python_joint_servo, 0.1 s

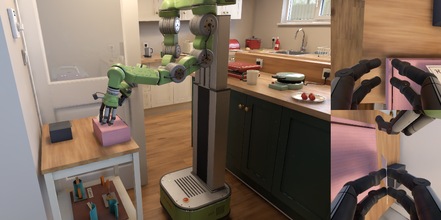R joints -38 -7 32 84 -6 -81 60, 577 47 986, 76 2 -65, 65 2 76, 0, tips 19 -4 146, 18 8 146, -18 8 146, -18 -4 145. L joints 0 3 53 46 36 -101 124, 632 179 944, 31 -8 -95, 2 -100 9, 16, tips 19 16 147, 18 -16 146, -18 -16 147, -18 16 146. Torso joints 801. Base. Camera 836 1347 1394, -39 -86 -33, -91 42 -3
right.servo_j([-0.666, -0.116, 0.560, 1.461, -0.109, -1.411, 1.051])
right.gripper.move(0.000)
right.move_thumb(0.019, -0.004, 0.146)
right.move_index(0.018, 0.008, 0.146)
right.move_middle(-0.018, 0.008, 0.146)
right.move_ring(-0.018, -0.004, 0.145)
left.servo_j([-0.001, 0.045, 0.928, 0.811, 0.625, -1.771, 2.163])
left.gripper.move(0.016)
left.move_thumb(0.019, 0.016, 0.147)
left.move_index(0.018, -0.016, 0.146)
left.move_middle(-0.018, -0.016, 0.147)
left.move_ring(-0.018, 0.016, 0.146)
torso.move(0.801)
base.move(0.000, 0.000, 0.000)

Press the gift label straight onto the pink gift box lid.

right.move_thumb(0.019, 0.004, 0.142)
right.move_index(0.018, -0.007, 0.139)
right.move_middle(-0.018, -0.006, 0.139)
right.move_ring(-0.018, 0.006, 0.140)
left.servo_j([-0.001, 0.044, 0.929, 0.813, 0.625, -1.772, 2.164])
left.gripper.move(0.017)
left.move_thumb(0.018, 0.016, 0.147)
left.move_middle(-0.018, -0.017, 0.147)
